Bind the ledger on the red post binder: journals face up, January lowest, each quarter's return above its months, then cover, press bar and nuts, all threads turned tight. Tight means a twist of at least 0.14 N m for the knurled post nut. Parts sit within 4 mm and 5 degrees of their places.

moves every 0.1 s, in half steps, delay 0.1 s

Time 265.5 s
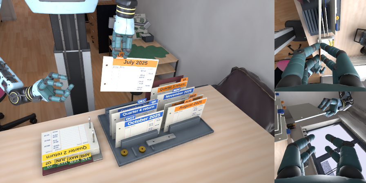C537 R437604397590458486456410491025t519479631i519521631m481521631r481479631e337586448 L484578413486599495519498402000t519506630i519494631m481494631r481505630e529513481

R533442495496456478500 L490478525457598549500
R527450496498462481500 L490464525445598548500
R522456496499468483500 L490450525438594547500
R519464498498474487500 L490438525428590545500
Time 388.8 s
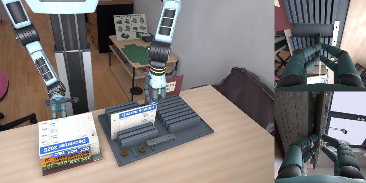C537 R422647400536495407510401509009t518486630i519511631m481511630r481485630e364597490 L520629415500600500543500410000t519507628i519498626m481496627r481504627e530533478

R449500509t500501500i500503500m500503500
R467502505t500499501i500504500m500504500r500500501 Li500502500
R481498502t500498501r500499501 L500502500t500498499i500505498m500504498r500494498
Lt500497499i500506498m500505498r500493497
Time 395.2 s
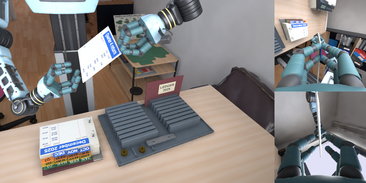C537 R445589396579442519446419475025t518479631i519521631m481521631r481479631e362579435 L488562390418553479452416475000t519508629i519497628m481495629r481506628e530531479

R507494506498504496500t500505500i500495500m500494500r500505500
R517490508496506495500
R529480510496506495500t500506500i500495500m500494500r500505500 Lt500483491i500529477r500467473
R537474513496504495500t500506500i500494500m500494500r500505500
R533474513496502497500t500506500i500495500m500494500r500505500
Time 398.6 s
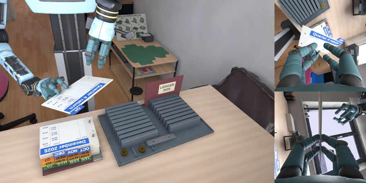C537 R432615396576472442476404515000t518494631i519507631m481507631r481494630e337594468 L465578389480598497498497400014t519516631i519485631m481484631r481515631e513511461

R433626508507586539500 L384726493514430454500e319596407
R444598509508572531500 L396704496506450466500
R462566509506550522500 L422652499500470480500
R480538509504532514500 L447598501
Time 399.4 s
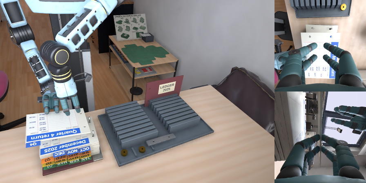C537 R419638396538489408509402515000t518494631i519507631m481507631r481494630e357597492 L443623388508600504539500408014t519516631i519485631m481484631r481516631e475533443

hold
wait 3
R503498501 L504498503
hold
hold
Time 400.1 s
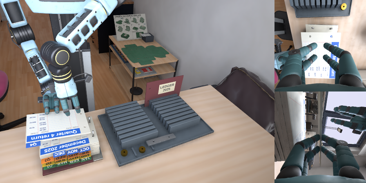C537 R419638396538489408509402515000t518494631i519507631m481507631r481494630e358597492 L443623388508600504539500408014t519516631i519485631m481484631r481516631e475533443

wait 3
Rt500525484
hold
hold
R507500506500502500500
R515502508503502501500
R528506513504504503500
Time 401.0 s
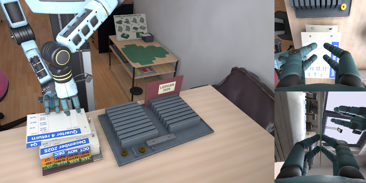C537 R420638396538489408509402515000t518494631i519507631m481507631r481494630e358597492 L443623388508600504539500408014t519516631i519485631m481484631r481516631e475533443

R536510516504504505500
R535510514504504503500
R527510511
R517512508503502501500
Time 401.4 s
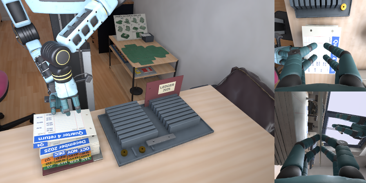C537 R425640398536492407511401512000t518494631i519507631m481507631r481494630e363596492 L443623388508600504539500408014t519516631i519485631m481484631r481516631e475533443

R507518506
R504522503
R501524502
R501520502
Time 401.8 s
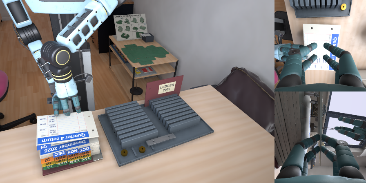C537 R427643398535493407511401511000t518494631i519507631m481507631r481494630e366596491 L443623388508600504539500408014t519516631i519485631m481484631r481516631e475533443

hold
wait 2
R499500503
hold
hold
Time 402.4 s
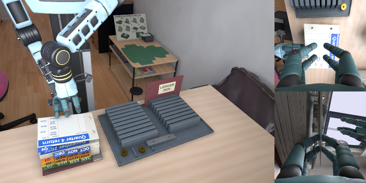C537 R427645398535493407511401511000t518494631i519507631m481507631r481494630e367596489 L443623388508600504539500408014t519516631i519485631m481484631r481516631e475533443

Rt500524485i500463471r500535473
L501484502
R499498503501500502500 L502460504
R499500503505500502500 L513446514
R499500503508500503500 L532450529
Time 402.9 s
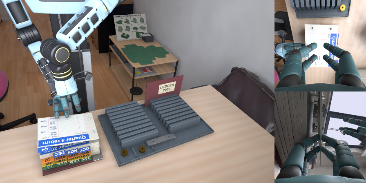C537 R427645398535494407512401511000t518494631i519507631m481507631r481494630e367596489 L443620388508600504539500408014t519516631i519485631m481484631r481516631e476532443

R501500502511502504500 L563466554
R501500502509502505500 L599482579499498503500e624450538
Re496500506 L626492602e652464559
R501500502504500503500 L642496617500498504500e668482584
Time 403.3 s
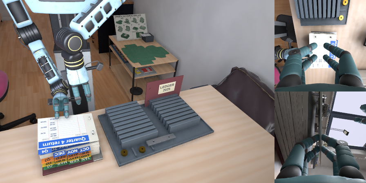C537 R426646398535500406514401505000t518494631i519507631m481507631r481494630e367596491 L455615396508600503539499408014t519516631i519485631m481484631r481516631e489523446

R501500502503500501500 L648498625500498504500e668502606
L648498627500498504500e662516631
L650498626e648530653
L650500626499498503500e629538674
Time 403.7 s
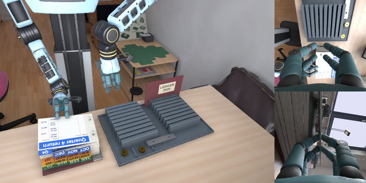C537 R427646398535502406515401504000t518494631i519507631m481507631r481494630e366596492 L479614415505600501540499408014t519516631i519485631m481484631r481516631e516521462

L651500628501498502500e603540686
L651500628501498502500e579542695
L653500627501498502500
L654502629501498502500
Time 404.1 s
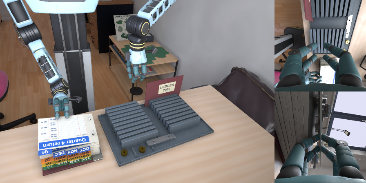C537 R427646398534502406515401504000t518494631i519507631m481507631r481494630e366596492 L503614435502600500541500409014t519516631i519485631m481484631r481516631e535527492

L650508626501498502500
L645518624501498502500
L627536608
L601556587
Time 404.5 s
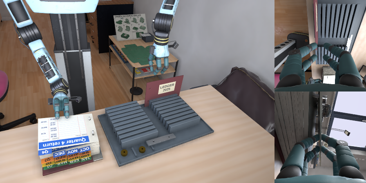C537 R427646399534502406515401504000t518494631i519507631m481507631r481494630e366596492 L528616455500600500542500409014t519516631i519485631m481484631r481516631e537532522

L568564561
L539558535
L517542516
hold
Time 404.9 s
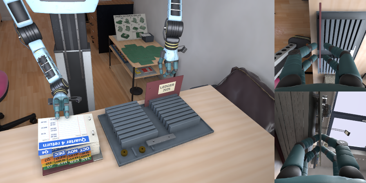C537 R427646398534502406515401504000t518494631i519507631m481507631r481494630e366596492 L539626464500600500542500409014t519516631i519485631m481484631r481516631e536533531

L500510504
L497502504
hold
hold
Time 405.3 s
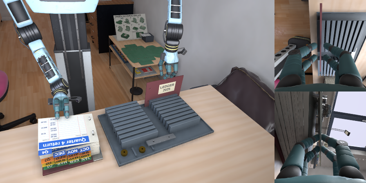C537 R427646398534502406515401504000t518494631i519507631m481507631r481494630e366596492 L539628464500600500542500409014t519516631i519485631m481484631r481516631e536533530

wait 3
L496498500
hold
hold
Rt500524486m500462471r500535472
hold
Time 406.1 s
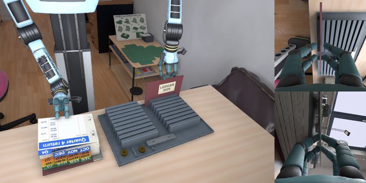C537 R427646398534502406515401504000t518494631i519507631m481507631r481494630e366596492 L539628464500600500542500409014t519516631i519485631m481484631r481516631e536533529

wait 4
Rt500513494i500479488m500478488r500520488 L485504496498500501500t500498499i500502499m500503499r500497499
Rt500499500i500499500m500501500r500501500 L473512490t500493497i500511496m500512496r500489496
R496498502t500498500i500502500m500502500r500498500 L473528489t500497499i500504499m500504499r500496499
R490498502t500496500i500504500m500504500r500496500 L478542491t500492497i500512495m500512495r500488495
R474498506t500492499i500508499m500508499r500492499 L486544493t500504502i500495502m500496502r500504502
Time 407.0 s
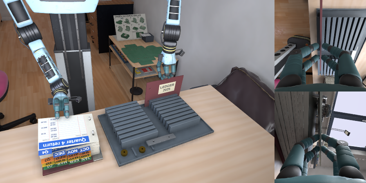C537 R427646399534502406515401504001t518492631i519509632m481509632r481492631e366596492 L536630463500600500542500409004t519511629i519491629m481491629r481509629e536533527

R454498511i500508499r500491499e460502514 L491536500t500498500i500504499m500505499r500496499
R439500516t500495500i500505500m500505500r500492500e448502520 L493528503t500501501i500501501m500502501r500498501
R434500516i500501500m500502500r500495500e447500523 Lt500497499i500505499m500506498r500494498
R444500513r500498500 L498502501t500503502i500494503m500494502r500505502
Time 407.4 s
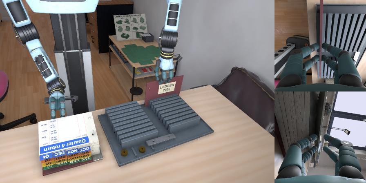C537 R421646400535502406515401503016t518485630i519517631m481516631r481482631e361596494 L535636462500600500542500409002t519511629i519492629m481492629r481509629e537533522

R462498509r500502500 Lt500504502i500493503m500493502r500506502
Rr500503500 Lt500504502i500492503m500492503r500506503
Lt500501500i500497501m500497501r500503501
Lr500500501
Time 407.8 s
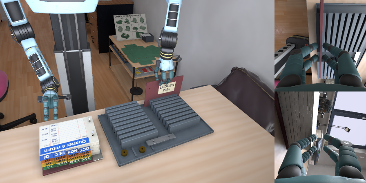C537 R414646401535502406515401503016t518484631i519516631m481516631r481482631e355596497 L534637462500600500542500409011t519514631i519486631m481486631r481514631e537534522

R496500502 Li500501500m500501500r500499500
hold
Lr500499499
hold
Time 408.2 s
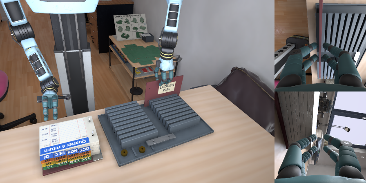C537 R414646401535502406515401504016t518484631i519516631m481516631r481483631e355596497 L535637462500600500542500409011t519513631i519486632m481486631r481514632e537534522

hold
R496500500
hold
hold
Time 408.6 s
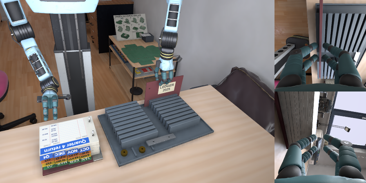C537 R414646401535502406515401504016t518484631i519516631m481516631r481483631e355596497 L535637462500600500542500409011t519513631i519486632m481486631r481513631e537534522

hold
hold
R498480501t500495500i500505500m500505500r500496500 Lt500496500i500506499m500506499r500496500
R498460501499498498500
R500442500499496498500 Lt500496500i500506499r500496500
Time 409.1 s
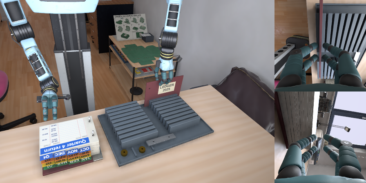C537 R414645401535502406515401504017t518483631i519517631m481517631r481483631e355596497 L535637462500600500542500409010t519513631i519487631m481487631r481513631e537534522

R503434501497492495500 Lt500496500i500505500m500505500r500496500
R506442499498486492500 Lt500501500i500499500m500499500r500498500
R511456499499480489500 Lt500491495i500514493m500514493r500486493
R515462495498474486500 L498494501t500482490i500528483m500527483r500473483
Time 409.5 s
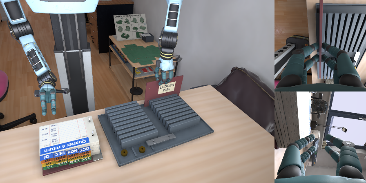C537 R414636401538501408512401504025t518479631i519521631m481521631r481480631e351595501 L535636462500600500542500409002t519510631i519491632m481491631r481510631e537534522

R519462493497470484500 L498486501t500475485i500536473m500536473r500464474
R523458493497462479500 L498458501m500535474r500466475
R526454494496456478500 L496426502t500477486
R530446493497450475500 L496382502
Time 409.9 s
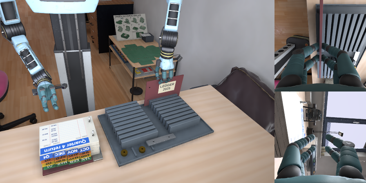C537 R418630400552496415503400507026t518479631i519521631m481521631r481479631e342595496 L535634462500600500542500409000t519508630i519493630m481493630r481507630e537533523

R534440493495446471500 L496346502
R538436491496438469500 L498320501500500500500
R541432489495434467500 L498310501
R542428487495430467500 L496324500501502502500
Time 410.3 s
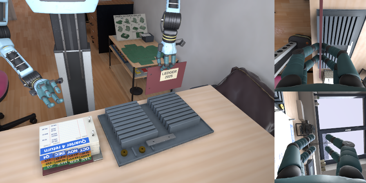C537 R425620400573484434485401507026t518479631i519521631m481521631r481479631e331593478 L534612462500600499543499410000t519508630i519493630m481493630r481507630e534532535

R542428487495428467500 L491350495500506504500
R542430487495430467500 L473392480497522512500
R543430488496432469500 L452430459493540523500
R541434489497436470500 L425462429484564536500
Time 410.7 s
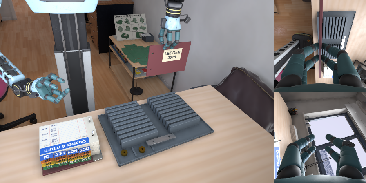C537 R432608398588467465465406500026t518479631i519521631m481521631r481479631e331587456 L533587461498600498539499408000t519508630i519493630m481493630r481507630e533532538

R540440490496442473500 L404480408473582546500
R535448490497448475500 L389484396462594551500
R530452493496456478500 L382478390451596552500
R527458496498462481500 L378462387443594552500
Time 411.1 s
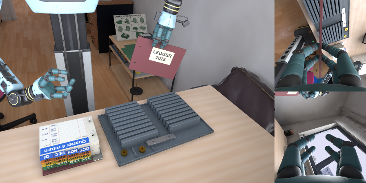C537 R439598396588452496452413487026t518479631i519521631m481521631r481479631e343583442 L519582447473596493500492400000t519508630i519493630m481493630r481507630e536530528

R521464499497468484500 L375448386433592550500
R517470499498474487500 L375436385425586547500e501488404
R513476498498480490500 L377430386418580546500e498488402
R508482498499486494500 L385434393418568541500
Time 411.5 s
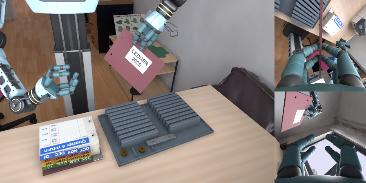C537 R443592396582444513447418478026t518479631i519521631m481521631r481479631e356580436 L499575428442580486457455421000t519508630i519493630m481493630r481507630e538528513

R504488500500492496500 L397444405422556537500
L422458429439538529500
L447472454457524521500
L471484476
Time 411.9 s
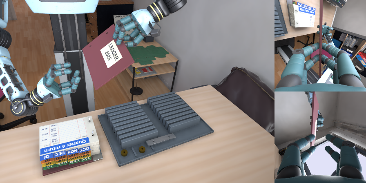C537 R445590395579442518447419475026t518479631i519521631m481521631r481479631e361578435 L482565412421558481450421465000t519508630i519493630m481493630r481507630e537528498

L487494491487504506500
hold
L496498500
hold
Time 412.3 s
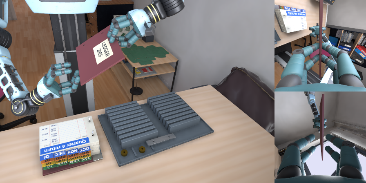C537 R445590395579442518446419475026t518479631i519521631m481521631r481479631e362578435 L478563409417552480452415476000t519507630i519493630m481493630r481507630e536529496

L496498502
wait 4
R495496504
Lt500478487r500466474
hold
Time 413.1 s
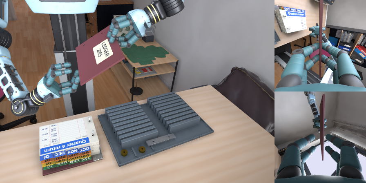C537 R445590395579442518446419475026t518479631i519521631m481521631r481479631e361578435 L478563409417552479453415476000t519507630i519493630m481493630r481507630e536529496

hold
hold
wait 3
R501486502497498504500t500505500i500495500m500495500r500504500
R505474502495498509500
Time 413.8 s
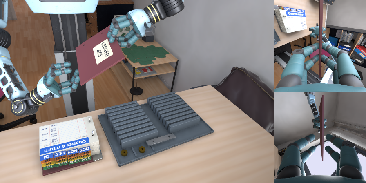C537 R445590396579442518446419475026t518479631i519521631m481521631r481479631e361579435 L478563409417552479453415476000t519508630i519493630m481493630r481507630e536529496

R518464505495498509500t500505500m500495500r500504500
R528462509497498508500t500505500i500495500m500495500r500504500
R527470510t500505500i500495500m500495500r500504500
R519480507t500505500i500495500m500495500r500504500
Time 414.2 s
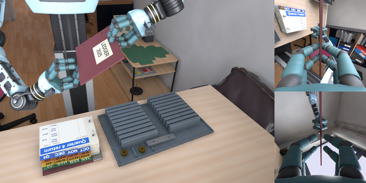C537 R448584396581446521451417476013t518486631i519515631m481515631r481484631e357577433 L478563409417552479453415476000t519508630i519493630m481493630r481507630e536529496

R509490505t500505500i500495500m500495500r500504500
Rt500505500i500495500m500495500r500504500
R499496503t500505500i500495500m500495500r500504500
Rt501500500i500495500m500499500r500504500
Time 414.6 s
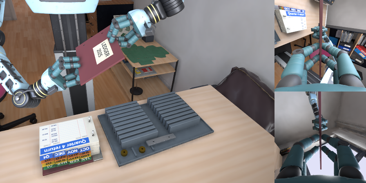C537 R451583397582446521451416476003t518491631i519510631m481510631r481489631e356577432 L478563409417552479453415476000t519507630i519493630m481493630r481507630e536529496

Ri500501500r500504501
Rt500500499i500501499r500504500
Rt500508497i500490496m500490496r500507497
Rt500517491i500475486m500475486r500521487
Rt500525486i500464476m500463475r500533476
